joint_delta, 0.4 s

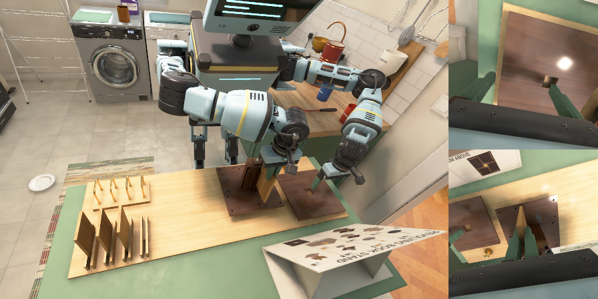R joints 128 6 -100 77 106 -86 69, 518 15 224, 0 0 -100, -1 -100 0, 7. L joints 127 53 -124 100 -86 66 -136, 497 329 72, 0 0 -100, -1 -100 0, 104. Torso joints 436. Base. Camera 880 -309 749, -66 27 -70, 25 96 13

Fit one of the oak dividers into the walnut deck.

R465502486515469529513493 L499500500500500500500500
